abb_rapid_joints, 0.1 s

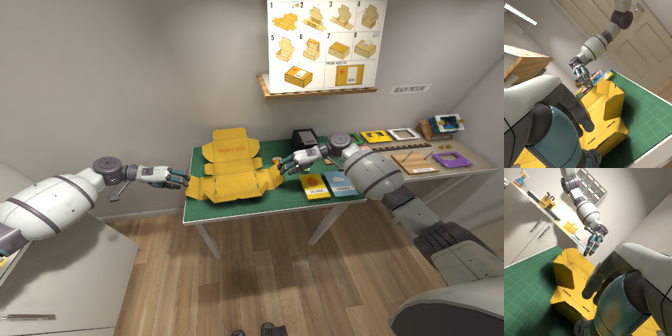R joints 41 45 -25 85 115 -75 -92, 648 -250 77, 13 51 -85, -10 86 50, 34, tips 21 31 153, 29 85 155, 5 85 154. L joints 57 58 -57 89 137 -57 -101, 642 233 79, 15 -50 -85, 8 87 -50, 29, tips 22 -35 152, 29 -83 154, 6 -84 154. Torso joints 516. Base. Head -9 49. Camera 170 -11 685, 65 -10 -75, -15 -99 0
T_ROB_R: MoveAbsJ [41.5,45.2,-24.9,85.4,115.5,-75.4,-91.8], vmax, fine, tool0;
T_ROB_R: g_MoveTo 34.3;
T_ROB_R: Set_thumb [21.2,30.7,153.0];
T_ROB_R: Set_index [29.4,85.3,154.9];
T_ROB_R: Set_middle [5.5,85.4,154.4];
T_ROB_L: MoveAbsJ [57.3,58.0,-56.8,88.8,136.5,-57.3,-101.0], vmax, fine, tool0;
T_ROB_L: g_MoveTo 28.7;
T_ROB_L: Set_thumb [21.9,-34.5,152.3];
T_ROB_L: Set_index [29.5,-82.8,153.9];
T_ROB_L: Set_middle [5.8,-84.5,153.8];
Set_torso [515.5];
Set_base [0.0,0.0,0.0];
Set_head [-8.6,48.8];

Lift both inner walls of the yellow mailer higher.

T_ROB_R: MoveAbsJ [41.6,45.2,-25.1,85.5,114.9,-75.2,-91.3], vmax, fine, tool0;
T_ROB_R: Set_thumb [21.3,31.2,153.2];
T_ROB_R: Set_middle [5.5,85.3,154.4];
T_ROB_L: MoveAbsJ [57.3,57.8,-56.9,88.6,136.4,-57.4,-100.9], vmax, fine, tool0;
T_ROB_L: g_MoveTo 34.6;
T_ROB_L: Set_thumb [21.2,-29.5,152.8];
T_ROB_L: Set_index [29.5,-85.4,154.4];
T_ROB_L: Set_middle [5.7,-85.5,154.5];
